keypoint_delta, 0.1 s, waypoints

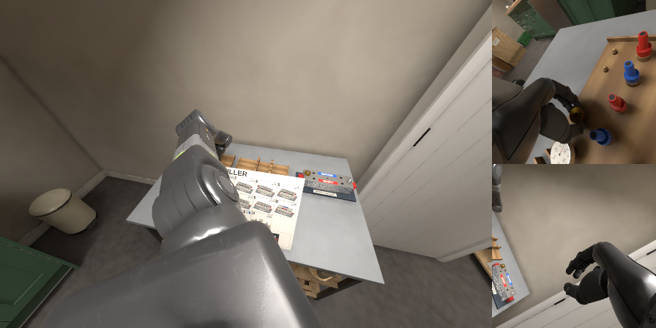R 461 119 78, 14 74 65, -40 -56 72, 14, tips 15 32 124, 24 61 126, 6 61 125, -10 40 66, -21 39 60. L -200 676 605, 0 100 0, 73 0 69, 22, tips 15 -28 124, 24 -65 125, 6 -64 125, -10 -40 63, -21 -39 57. Base. Head 67 44. Camera 701, 0 70 71, 100 0 0

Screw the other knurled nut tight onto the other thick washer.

R500500500501501497497496504t500499500i500500499r500500500l500500500 L499496500491500490513500510t501482495i498510497m500508497r500500497l500499498 B500500500 E498497
